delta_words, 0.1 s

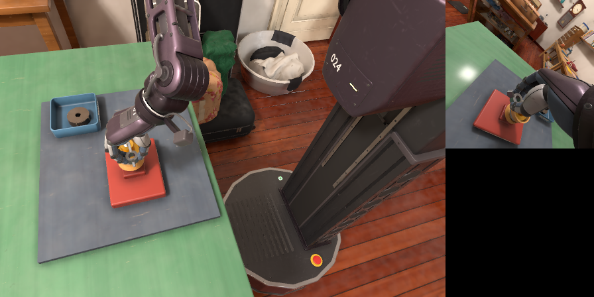R -121 482 291, 0 100 -1, -98 0 -19, 15, tips 13 25 104, 20 52 105, 5 53 105, -8 35 47, -18 35 43. Base. Camera 653, 9 83 55, 99 -10 0

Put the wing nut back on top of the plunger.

R left 20 down 2 away 37 cw 7 close 15t501515495i500494498m500491496r499501499l500499500
